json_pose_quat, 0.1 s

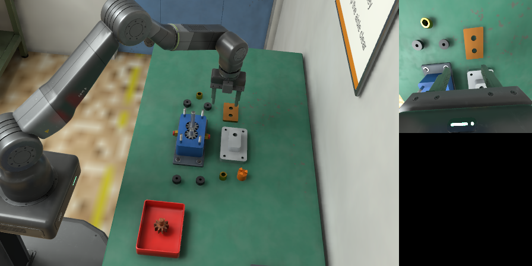R 593 414 97, 0 -1 -100, 100 5 0, 68. Base. Camera 591 -696 1175, -4 66 -75, 99 14 6
{"arm": {"position": [0.593, 0.414, 0.097], "rotation": [0.002, 0.690, 0.724, -0.003], "gripper": 0.068}, "base": [0.000, 0.000, 0.000]}

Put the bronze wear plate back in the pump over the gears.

{"arm": {"position": [0.613, 0.446, 0.064], "rotation": [0.003, 0.687, 0.727, 0.001]}}
